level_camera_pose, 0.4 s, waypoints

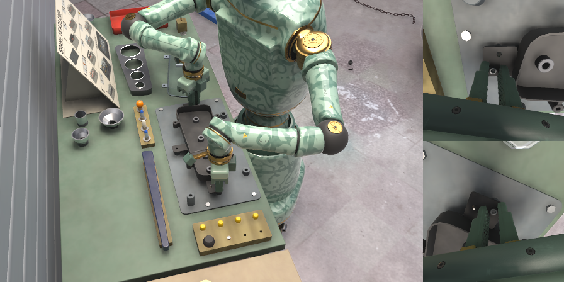R -56 1041 1188, 0 100 0, 64 0 77, 15. L 26 1041 829, 0 100 0, 0 0 100, 15. Base. Camera 1083, 0 72 69, 100 0 0
R486760547500600500564500577015 L506760457500600500500500600015 B500500500

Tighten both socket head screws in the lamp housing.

R486760547500600500547500588015 L507760457500600500479500598015
